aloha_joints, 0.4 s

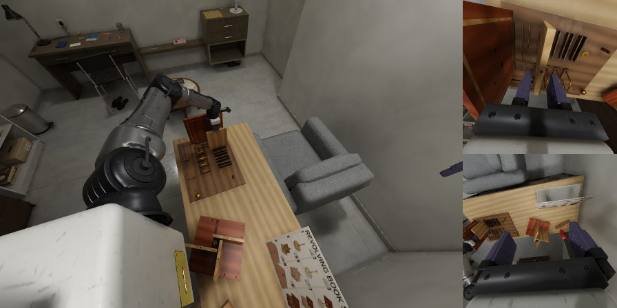R joints 109 2 -96 52 -72 98 -131, 627 5 741, 0 0 -100, 0 -100 0, 94. L joints 38 77 -87 56 111 -45 -29, 305 739 255, 0 1 -100, 2 -100 -1, 30. Torso joints 679. Base. Head 71 58. Camera 182 65 1014, 17 50 -85, 95 -33 0
[0.667, 1.343, -1.514, 0.976, 1.942, -0.786, -0.510, 0.32, 1.908, 0.044, -1.676, 0.900, -1.251, 1.711, -2.280, 1.00, 0.679, 0.000, 0.000, 0.000, 1.239, 1.009]

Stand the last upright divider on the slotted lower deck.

[0.602, 1.220, -1.481, 0.795, 2.018, -0.780, -0.625, 0.32, 1.908, 0.044, -1.676, 0.900, -1.251, 1.711, -2.280, 1.00, 0.679, 0.000, 0.000, 0.000, 1.239, 1.009]
